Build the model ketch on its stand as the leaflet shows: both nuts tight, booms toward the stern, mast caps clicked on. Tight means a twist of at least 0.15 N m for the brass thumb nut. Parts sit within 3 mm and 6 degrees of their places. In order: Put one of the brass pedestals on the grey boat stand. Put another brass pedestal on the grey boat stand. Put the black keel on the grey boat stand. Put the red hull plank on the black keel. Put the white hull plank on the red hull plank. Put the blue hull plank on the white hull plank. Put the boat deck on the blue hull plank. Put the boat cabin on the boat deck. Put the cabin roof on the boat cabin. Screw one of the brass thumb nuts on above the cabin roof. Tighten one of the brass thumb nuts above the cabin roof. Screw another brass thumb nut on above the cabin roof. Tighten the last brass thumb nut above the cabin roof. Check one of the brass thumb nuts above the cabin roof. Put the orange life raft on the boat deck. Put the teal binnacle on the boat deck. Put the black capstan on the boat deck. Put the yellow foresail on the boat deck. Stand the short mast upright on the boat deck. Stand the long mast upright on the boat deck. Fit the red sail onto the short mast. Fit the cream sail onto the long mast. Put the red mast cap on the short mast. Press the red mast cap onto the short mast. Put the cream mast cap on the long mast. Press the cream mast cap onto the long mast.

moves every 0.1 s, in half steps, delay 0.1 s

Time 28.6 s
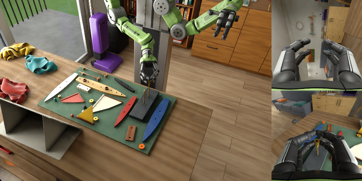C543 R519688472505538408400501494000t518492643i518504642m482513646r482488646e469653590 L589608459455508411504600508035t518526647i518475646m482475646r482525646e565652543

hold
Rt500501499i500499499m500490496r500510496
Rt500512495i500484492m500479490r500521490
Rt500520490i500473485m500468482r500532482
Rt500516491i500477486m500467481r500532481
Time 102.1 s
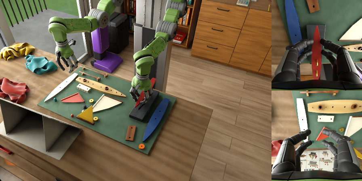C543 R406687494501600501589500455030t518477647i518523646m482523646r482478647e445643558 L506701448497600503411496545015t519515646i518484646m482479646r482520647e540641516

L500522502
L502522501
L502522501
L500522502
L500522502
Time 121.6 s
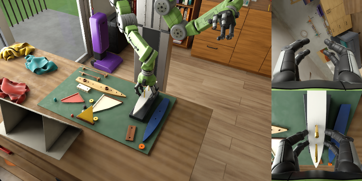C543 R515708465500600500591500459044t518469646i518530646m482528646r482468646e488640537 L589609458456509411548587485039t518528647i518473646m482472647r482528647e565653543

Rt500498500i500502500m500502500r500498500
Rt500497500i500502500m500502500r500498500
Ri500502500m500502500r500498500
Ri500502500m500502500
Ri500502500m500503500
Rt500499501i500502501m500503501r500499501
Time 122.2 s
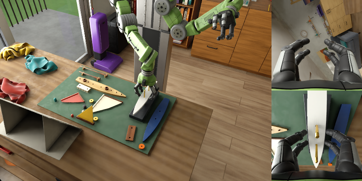C543 R515708465500600500591500459052t518466646i518534646m482533646r482466646e488640537 L589609458456509411548586485039t518528647i518473646m482472647r482528647e565653543

Rt500498501i500502501m500503501r500499500
Rr500499500
hold
R499486502 L492508502504500501500t500506500i500494500m500495500r500505500
R499466502 L483524496512500505500t500509500i500490500m500491500r500509500
R499440502 L469546489521498511500
R499418504 L453568483533494517500i500495500
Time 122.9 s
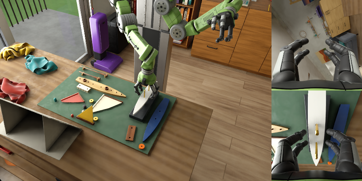C543 R515703465500600500591500459054t518465647i518535646m482535647r482465646e487639537 L586613457456513411545589490052t518534647i518466646m482467647r482534647e562653544

R493410504500498500500 L443582479544490522500
R483420508500492500500 L441588477552486527500
R458438514502484501500 L441590477556482528500
R427456522502474501500 L441590477558478529500e490500511
R404472527502466501500 L441588475560472529500
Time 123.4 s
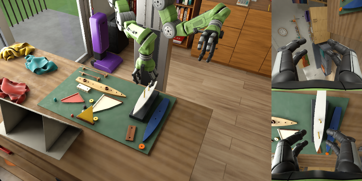C543 R508683467501600500595499468054t518465647i518535646m482535647r482465646e483637540 L571638450460542419522591536057t518536647i518463646m482463647r482537647e554654550

R392484530502460501500 L441588475562468526500
R387492533500456502500 L441588475561462524500
R387496533500454502500 L442584473560458520500
R387502533502450501500 L442584473558454519500
R386504532502448501500 L442586473557450515500
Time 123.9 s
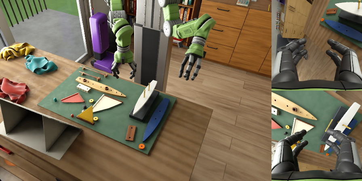C543 R479680474501600499600499507054t518465647i518535646m482535647r482465646e470640549 L556663443470575441482556581057t518536647i518463646m482463647r482537647e556651545

R386506532502448501500 L442588473554448510500
R386508532500448502500 L440588471551446506500
R387510533500448502500 L438590472548444503500
R389510533500448502500 L438590472543446500500
R389510533500450502500 L440590473538448497500e471488414
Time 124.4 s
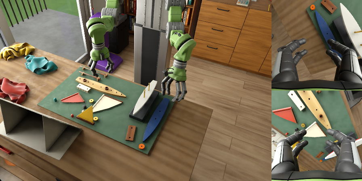C543 R446682483501600499582500557054t518465647i518535646m482535647r482465646e460639557 L538692435488596476434511575057t518536647i518463646m482463647r482537647e553647526

R389510533500454502500 L440588473535450494500e466486411
R389510533500456502500 L444580474529458493500
R390510531500460502500 L454568478521468493500
R402508530500466502500 L466552486513476495500
R418506526500472502500 L477534489508484498500
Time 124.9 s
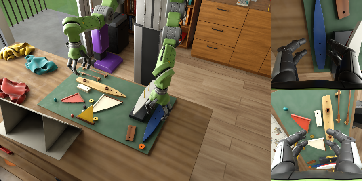C543 R418685490501600500556499583054t518465647i518535646m482535647r482465646e450637559 L526712430499600498413500550057t518536647i518463646m482463647r482537647e544642505

R439504521500480502500 L486518495502492500500
R459504516500488502500
R478500510
R491500504
hold
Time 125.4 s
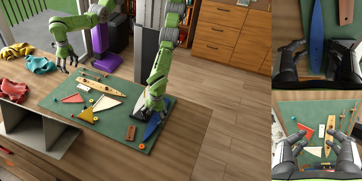C543 R406686494501600500545499589054t518465647i518535646m482535647r482465646e446636559 L524715429500600500411500545057t518536647i518463646m482463647r482537647e543642503

hold
hold
hold
hold
R505498503
hold
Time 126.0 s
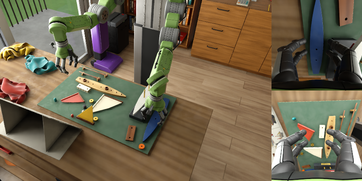C543 R406687494500600500545500589054t518465647i518535646m482535647r482465646e446636559 L524715428500600500411500545057t518536647i518463646m482463647r482537647e543642503

hold
R500498502500498500500
hold
L500500502
L500506500
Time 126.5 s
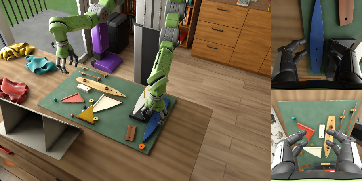C543 R406686494500600500544500590054t518465647i518535646m482535647r482465646e446636559 L524715428500600500411500545057t518536647i518463646m482463647r482537647e543642503

L502514500
L502524500
L502528500
L502526500500500500500
L500522502
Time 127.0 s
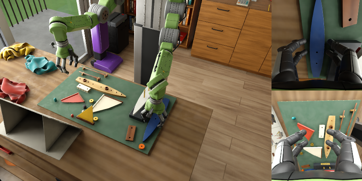C543 R406686494500600500544500590054t518465647i518535646m482535647r482465646e446636559 L524721428500600500411500545057t518536647i518463646m482463647r482537647e543642501

L500518502
L500516502
L500510502
L501508504
hold
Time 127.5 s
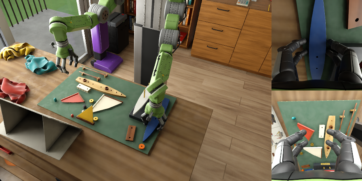C543 R406686494500600500544500590054t518465647i518535646m482535647r482465646e446636559 L524725427500600500411500545057t518536647i518463646m482464647r482537647e542642500

hold
hold
Lt500494500i500505500m500505500r500494500
Lt500489500i500511500m500511500r500489500
Lt500494499i500509499m500509499r500491499
L501504504t500486496i500522494m500522494r500477494
